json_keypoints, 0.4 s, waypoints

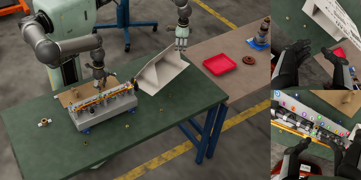R 390 -62 207, 0 1 -100, -29 96 1, 25, tips 0 -22 145, 23 102 129, 0 21 147, -23 101 130. L 559 414 318, 1 -1 -100, -60 80 -1, 28, tips 0 24 145, 23 -22 146, 0 -22 146, -23 -23 147. Base. Camera 1395 -801 1438, -49 49 -72, 71 70 0
{"right": {"points": [390.0, -63.3, 327.5, 396.1, -83.5, 207.2, 382.9, -40.2, 207.8], "thumb": [0.0, -22.2, 145.1], "index": [23.0, 102.5, 129.1], "middle": [0.0, 20.7, 146.7], "ring": [-23.0, 101.2, 130.4]}, "left": {"points": [557.3, 414.7, 437.6, 543.9, 433.1, 317.3, 573.1, 394.6, 317.9], "thumb": [0.0, 23.9, 144.8], "index": [23.0, -22.1, 146.4], "middle": [0.0, -22.2, 146.2], "ring": [-23.0, -22.6, 146.6]}, "base": [0.0, 0.0, 0.000]}

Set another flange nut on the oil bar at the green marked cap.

{"right": {"points": [454.9, -55.7, 327.5, 470.2, -70.1, 207.1, 436.1, -39.9, 207.8], "thumb": [0.0, -22.0, 145.0], "index": [23.0, 102.9, 128.6], "middle": [0.0, 21.1, 146.7], "ring": [-23.0, 102.3, 129.3]}, "left": {"points": [557.4, 414.7, 437.5, 543.8, 433.2, 317.2, 573.4, 394.4, 317.8], "thumb": [0.0, 23.6, 144.5], "index": [23.0, -21.9, 146.3], "middle": [0.0, -23.1, 146.2], "ring": [-23.0, -22.7, 146.5]}, "base": [0.1, -0.1, 0.000]}
